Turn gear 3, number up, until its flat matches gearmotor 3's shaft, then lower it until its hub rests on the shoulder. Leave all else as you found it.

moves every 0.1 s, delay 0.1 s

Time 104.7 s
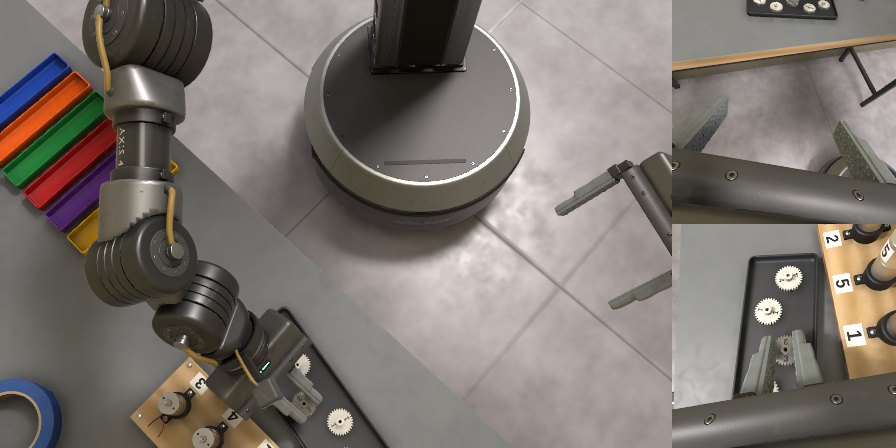C571 R491712264549577459436500423019e452647352 L570686304432566468461505592110e656658370

hold
hold
hold
hold
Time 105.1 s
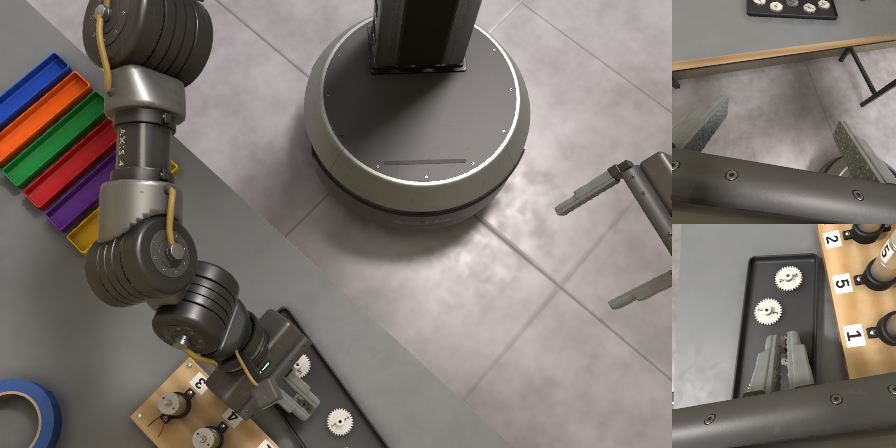C571 R491712264549577459437500423008e452647352 L570686304432566468461505592110e656658370

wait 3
R500498501
R499494500500502500500
R497489500500505500500
R493485498500513500500e485513513
R487482496500522500500e482519518
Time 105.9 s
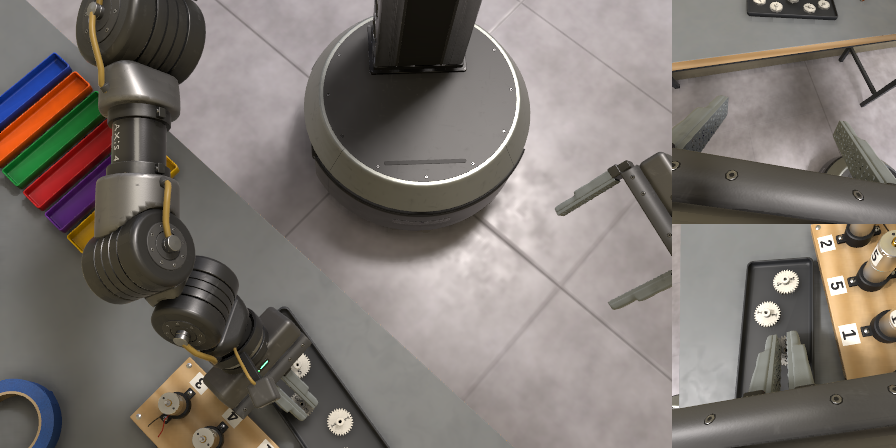C571 R490709264546577456431500428008e448649354 L570686304432566468461505592110e656658370

R480482494500533500500e483522521
R476482494499540500500e488520518
R474483495499543500500e496517513
R474484495499544500500
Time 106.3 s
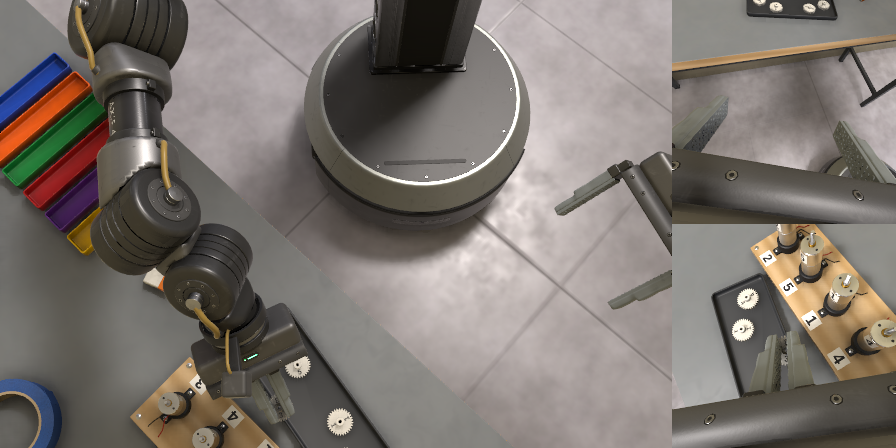C571 R481702261520577439405500469008e443656361 L570686304432566468461505592110e656658370

R473485496500545500500
R473487497500545500500
R473488498500546501500
R474490499500545501500
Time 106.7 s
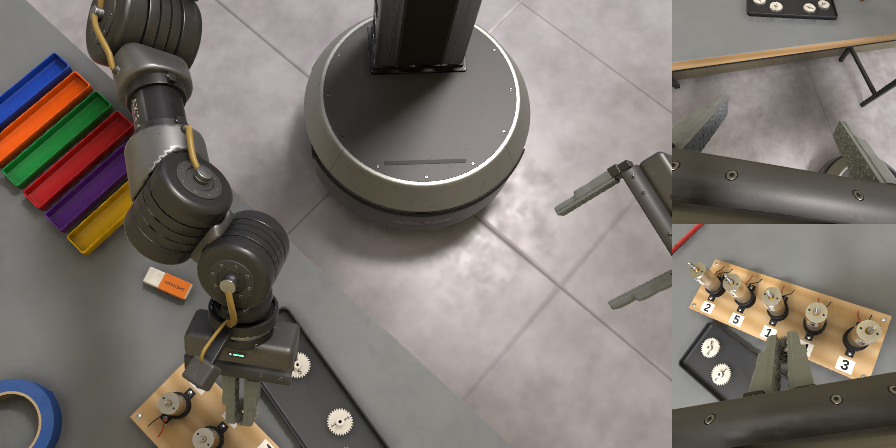C571 R469696260477577440407501537008e449658359 L570686304432566468461505592110e656658370

R475490500500544501500
R476491501500542500500
R481492502500535501500
R485494502501527501500
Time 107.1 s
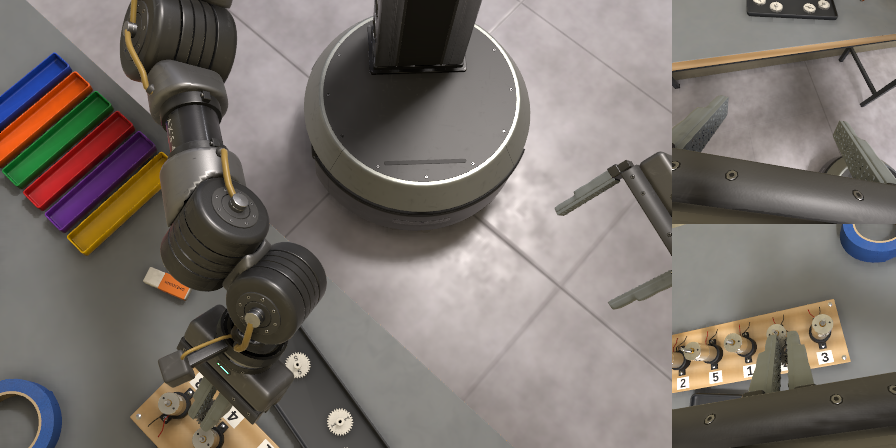C571 R461693260452577458435501576008e459653353 L570686304432566468461505592110e656658370

R491496501501517501500
R496498501500508500500
hold
hold
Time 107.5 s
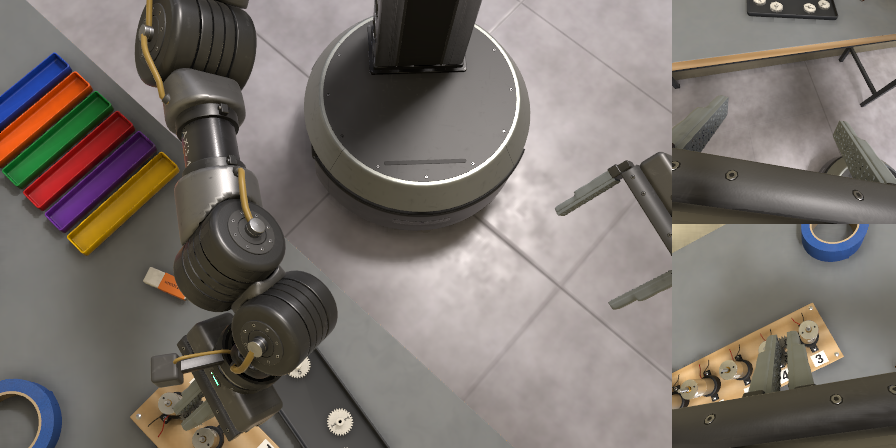C571 R459692260446577466447500585008e463650350 L570686304432566468461505592110e656658370

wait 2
R499500500
R497500501
R489501504
R482502506
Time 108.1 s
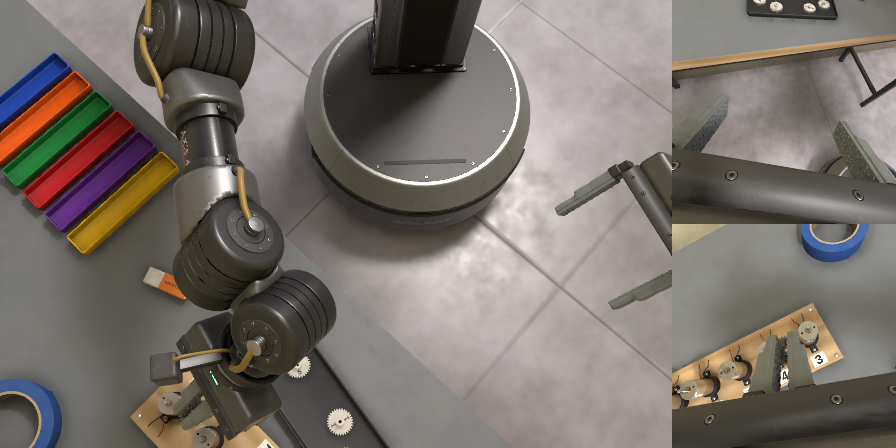C571 R458692261446577466447500585008e462651351 L570686304432566468461505592110e656658370

R479503507
R482503506
R488503505
R495501502
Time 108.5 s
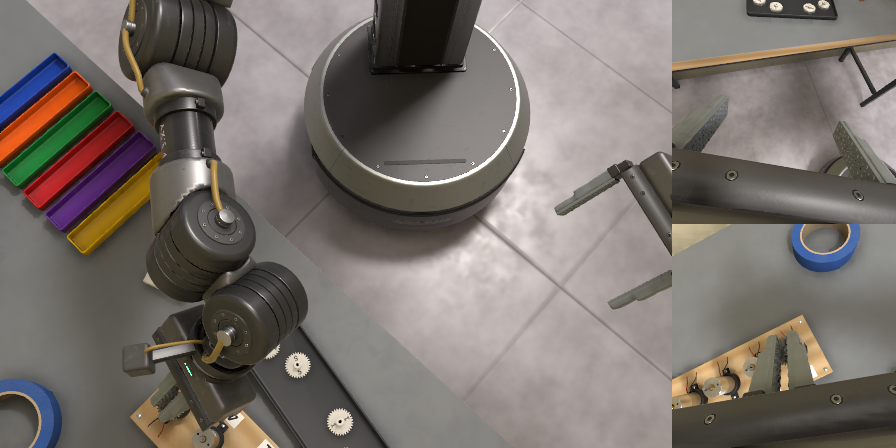C571 R450693263446577466447500585008e456653353 L570686304432566468461505592110e656658370

hold
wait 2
L500500500
R500501500
R500502500
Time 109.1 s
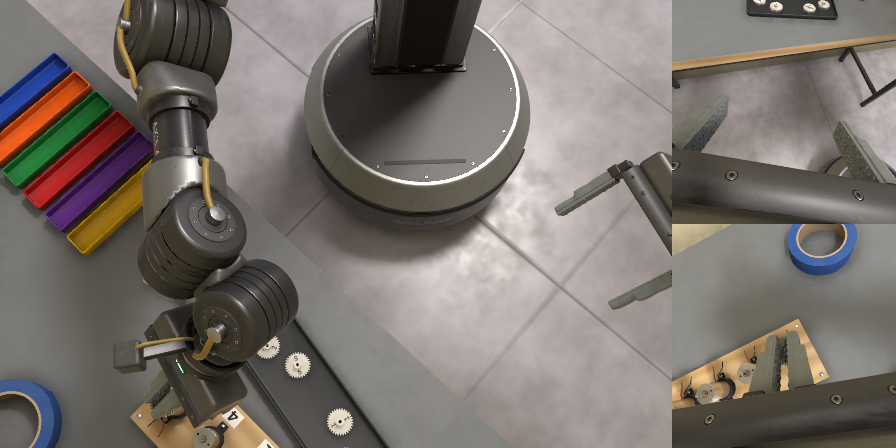C571 R450694263446577466447500585008e456653353 L570686304432566468461505592110e656658370

R500503501
R500503501
R500502500
hold
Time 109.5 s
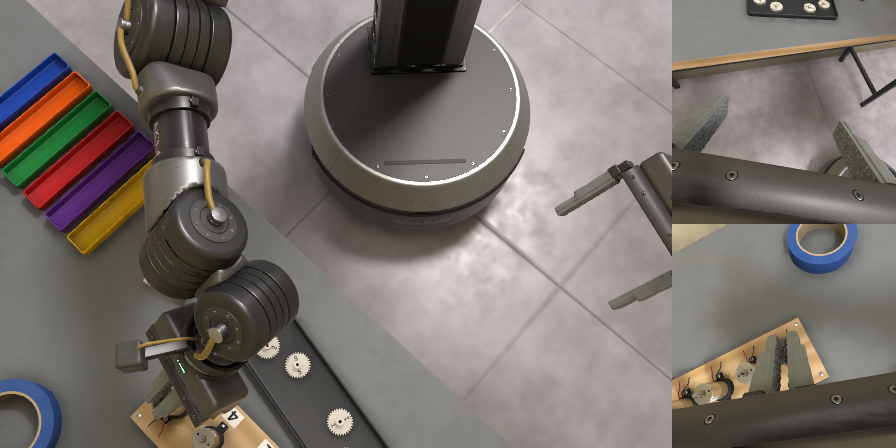C571 R450694263446577466447500585008e456653354 L570686304432566468461505592110e656658370

R500501500
R500502500
hold
R499502500
R500501500
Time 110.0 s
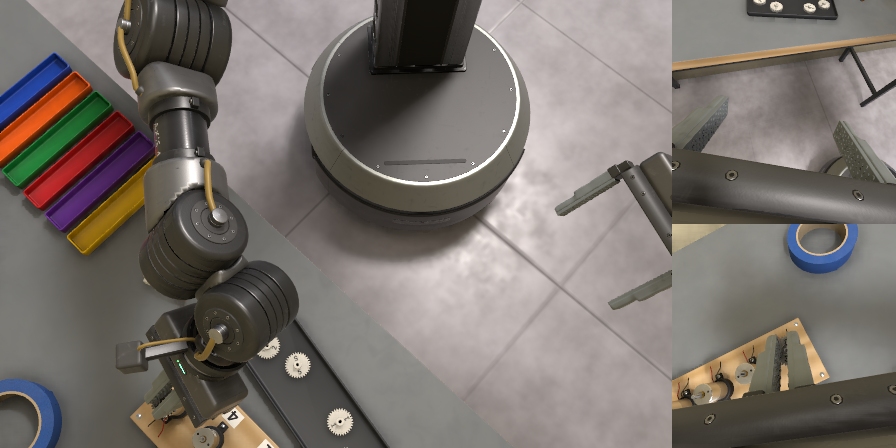C571 R450695263446577466447500585008e456653354 L570686304432566468461505592110e656658370

R500502500
R500504500
R500505500
R500505500
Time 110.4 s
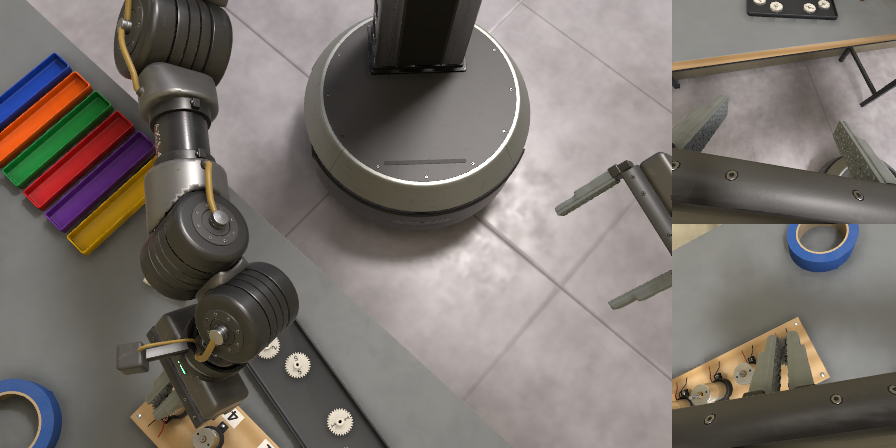C571 R450696263446577466447500585008e456653354 L570686304432566468461505592110e656658370

R500504500
R500503501
hold
hold
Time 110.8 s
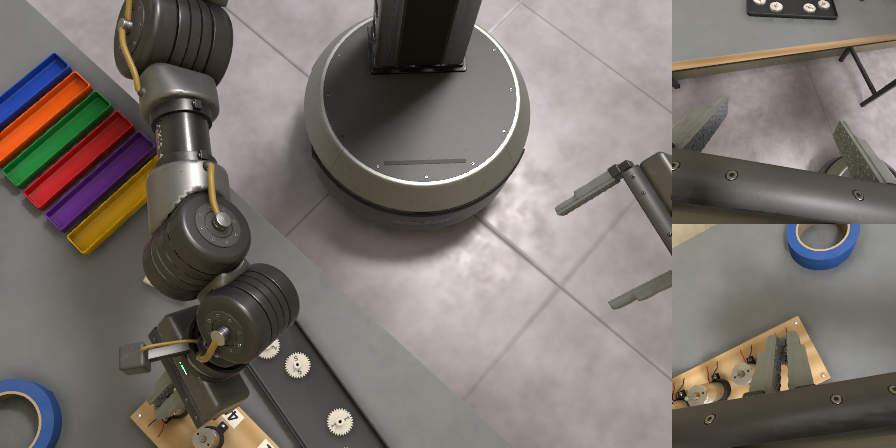C571 R450697263446577465447501585008e456653354 L570686304432566468461505592110e656658370

R500500500500500500500
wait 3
R500500500500500500515
hold
hold
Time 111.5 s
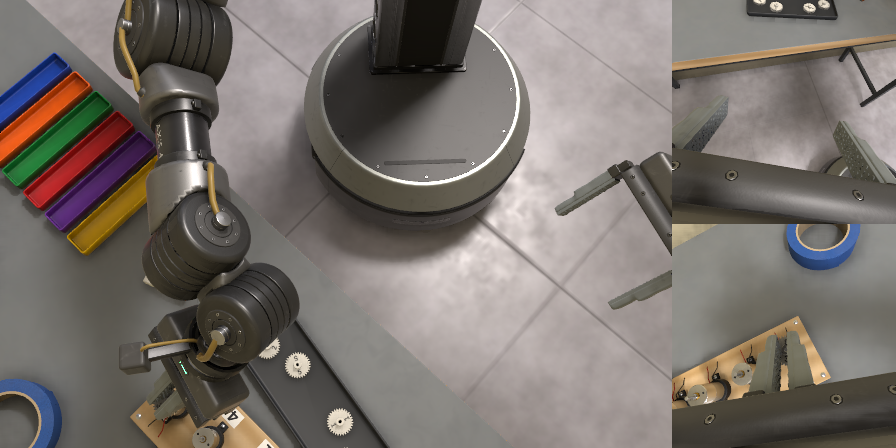C571 R450697263446577466447500585018e456653354 L570686304432566468461505592110e656658370

hold
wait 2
R500499501
R502493502
R505485504
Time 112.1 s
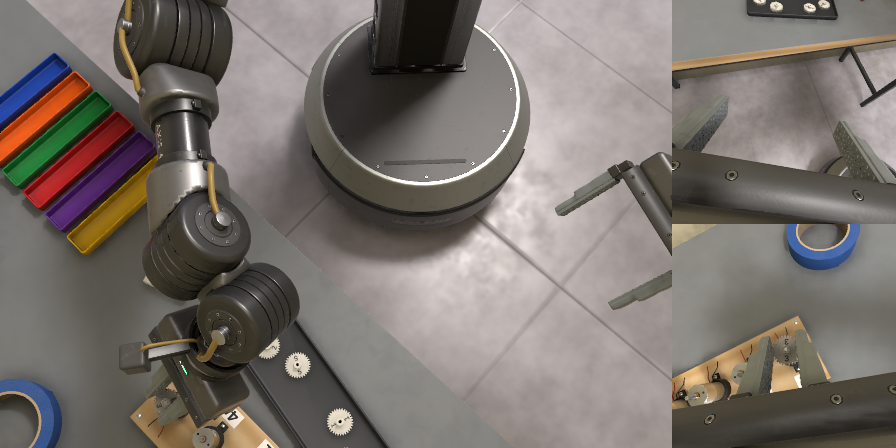C571 R450697264446577466447500585023e456654354 L570686304432566468461505592110e656658370

R512473507
R519465511501500500500
R522462513
R521466513
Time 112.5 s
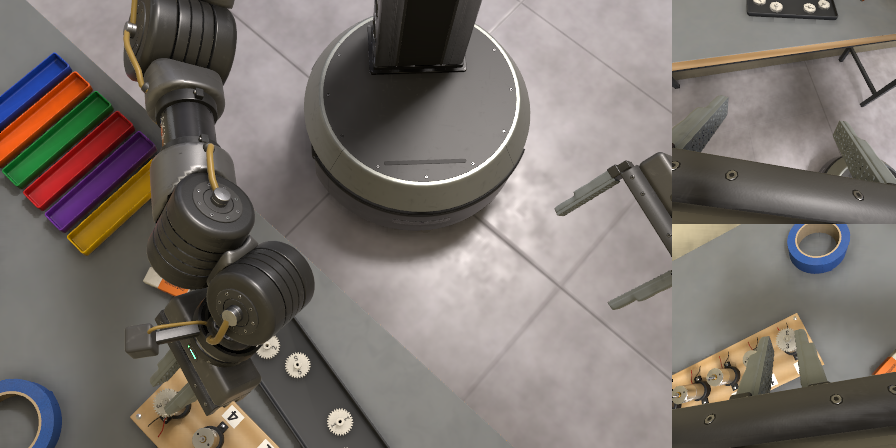C571 R456684267446577466447500585023e459656354 L570686304432566468461505592110e656658370

R515476509
R508487505
hold
hold
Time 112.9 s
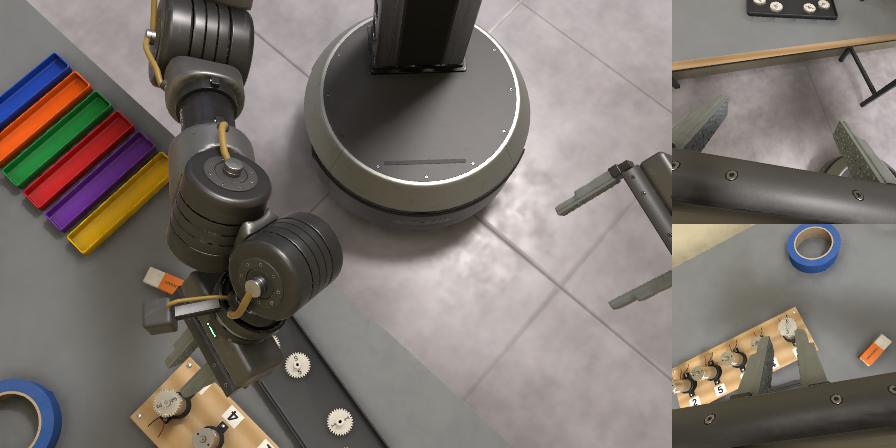C571 R460678270446577466447500585023e463657354 L570686304432566468461505592110e656658370

hold
hold
hold
hold
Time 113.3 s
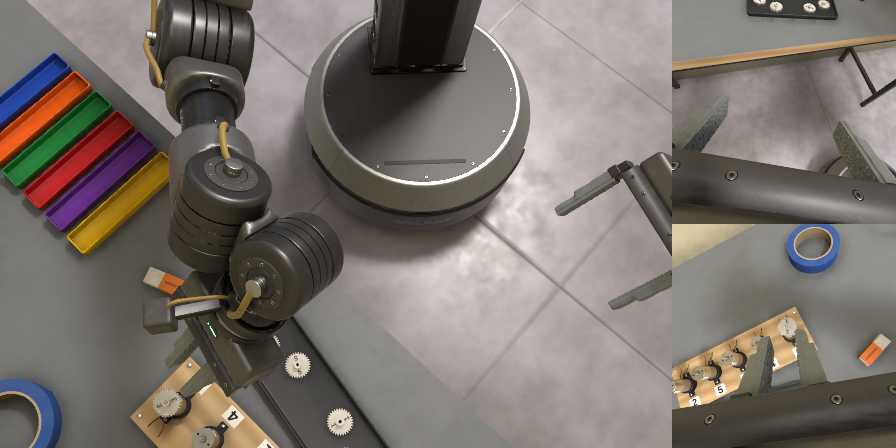C571 R460678270446577466447500585023e463657354 L570686304432566468461505592110e656658370

hold
hold
hold
hold
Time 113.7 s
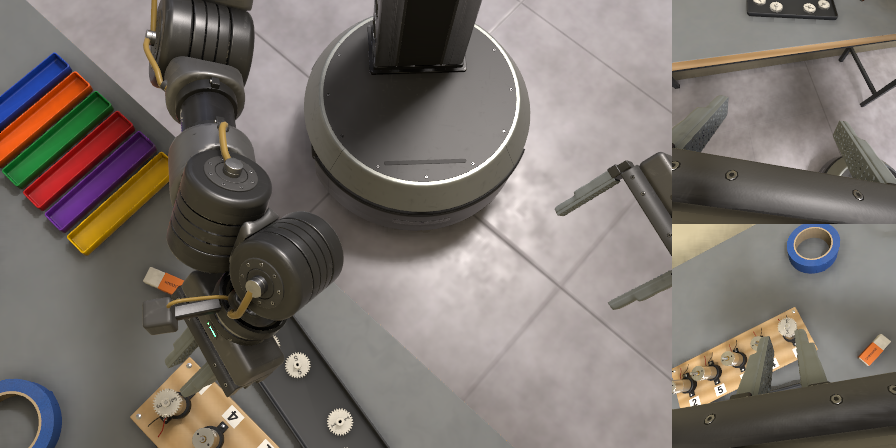C571 R460678270446577466447500585023e463657354 L570686304432566468461505592110e656658370

done
